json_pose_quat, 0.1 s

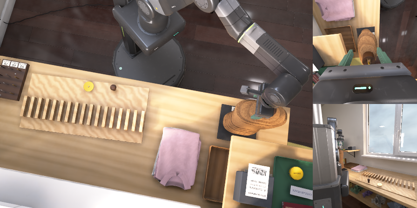R 689 -12 460, 0 0 -100, -64 77 0, 73. Base. Camera 623 -439 1478, -16 14 -98, 62 78 1
{"arm": {"position": [0.689, -0.012, 0.460], "rotation": [0.003, -0.343, 0.940, 0.001], "gripper": 0.073}, "base": [0.000, 0.000, 0.000]}

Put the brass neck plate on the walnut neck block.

{"arm": {"position": [0.655, -0.053, 0.442], "rotation": [-0.001, -0.347, 0.938, -0.001]}}
